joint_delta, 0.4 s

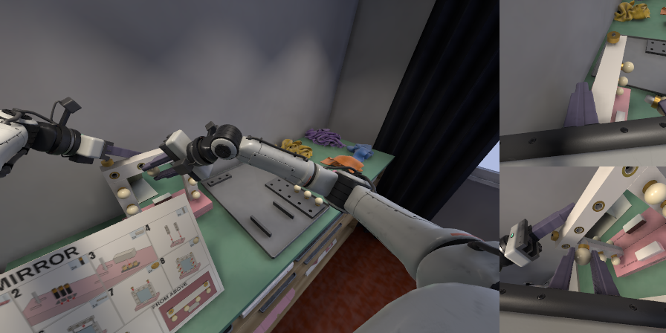R joints 65 33 -55 98 60 -50 -92, 635 -10 286, 62 64 -45, -14 -48 -87, 30. L joints 105 -18 129 35 105 64 -77, 765 30 286, 48 -62 -61, -79 -61 0, 0. Torso joints 397. Base. Head -30 33. Camera 147 -44 566, 73 -42 -55, -50 -87 0

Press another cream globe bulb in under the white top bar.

R552399447377576521288471 L499494503510500503494500
